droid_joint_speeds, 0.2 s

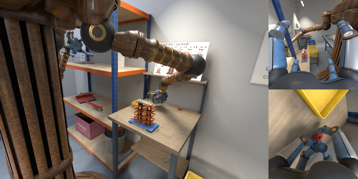R joints 39 78 -112 85 78 -40 47, 806 -119 37, 30 34 -89, 95 1 33, 0, tips 0 23 146, 33 -1 179, -1 31 178, 27 1 109. L joints 89 30 -38 134 151 -97 106, 301 304 549, -6 -100 5, -74 7 67, 195, tips 0 110 179, 110 0 179, 0 -110 179, -110 0 179. Torso joints 401. Base. Camera -200 -653 495, 74 61 -28, 65 -76 4

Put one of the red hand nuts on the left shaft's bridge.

[0.39, 0.21, -0.06, 0.69, -0.04, -0.04, -0.03, 1.00, 0.000, -0.007, 0.000, 0.000, 0.000, 0.000, 0.000, 0.000, 0.000, 0.000, 0.000, 0.000, 0.00, 0.00, 0.00, 0.00, 0.00, 0.00, 0.00, 0.00, 0.000, 0.000, 0.000, 0.000, 0.000, 0.000, 0.000, 0.000, 0.000, 0.000, 0.000, 0.000, 0.001, 0.000, 0.000, 0.00]
